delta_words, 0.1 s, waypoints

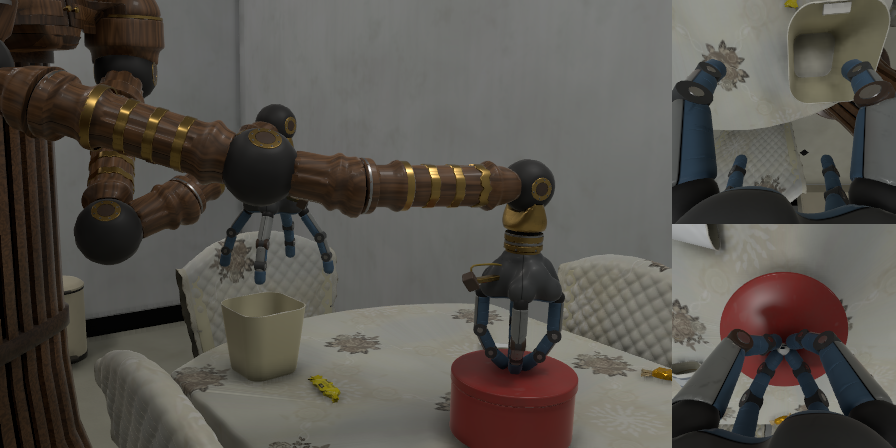R 293 444 1138, -1 100 -1, 21 1 98, 14, tips 0 -18 178, 18 1 178, 0 15 177, -16 0 177. L -119 378 1496, 0 100 0, -21 0 -98, 195, tips 0 110 179, 110 0 179, 0 -110 179, -110 0 179. Camera 1327, 0 19 98, 100 -1 0

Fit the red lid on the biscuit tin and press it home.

R down 11 away 1 tipaway 1 tipright 1 close 14t500530478i456495464m501459465r538500469 L up 1 tipaway 0
